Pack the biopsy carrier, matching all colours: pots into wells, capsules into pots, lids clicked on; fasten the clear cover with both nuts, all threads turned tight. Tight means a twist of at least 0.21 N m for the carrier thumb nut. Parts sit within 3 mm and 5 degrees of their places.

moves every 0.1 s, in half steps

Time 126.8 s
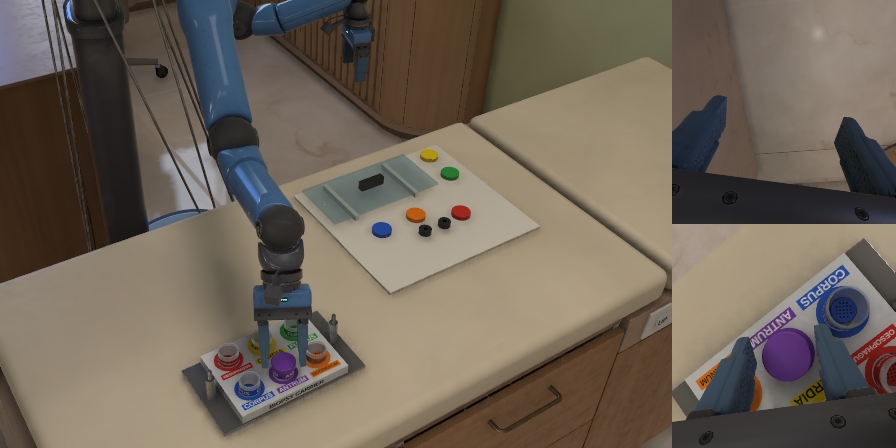C540 R487776485505586450400501492052e457734589 L522784751500600500470500595094e445750752

hold
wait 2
R502476502
R506452508
R524446534
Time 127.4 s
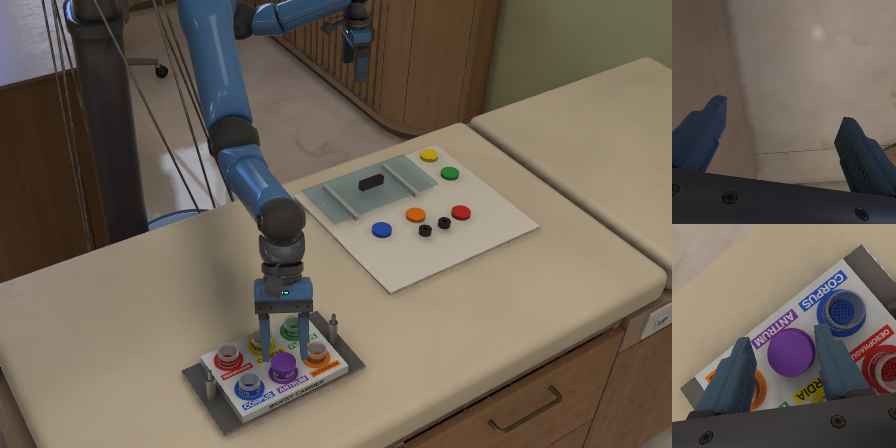C540 R487770486505586450400501492052e458734589 L522784751500600500470500595094e445750752

R547456562500502500500
R563480581
R571502593500502502500
R575512597
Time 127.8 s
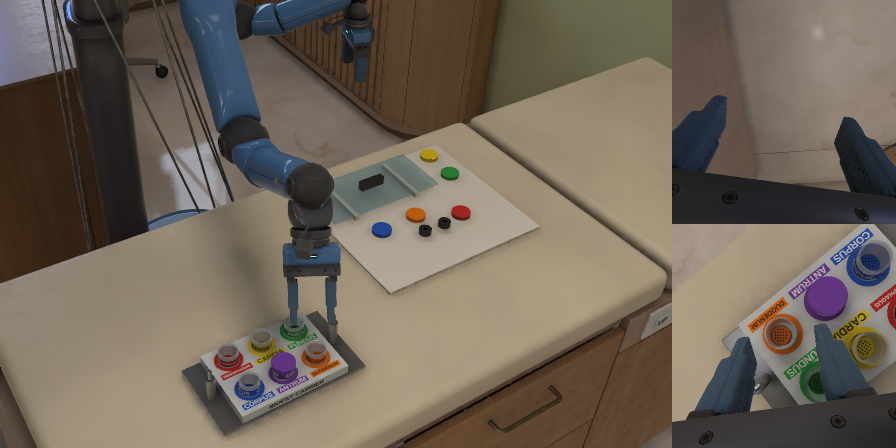C540 R500765503504586449400500493052e462740599 L521784751500600500470500595094e445750752

R575512597502502500500
R573510597502504500500
R573510597
R573512597
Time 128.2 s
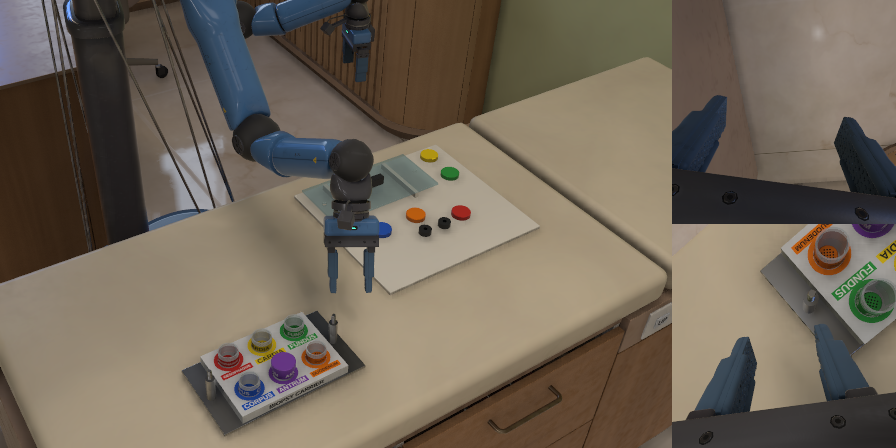C540 R517767524503586450400500495052e468745611 L521784751500600500470500595094e445750752

R573510597500502500500
R573510597
R575510595502502500500
R575512595502502500500
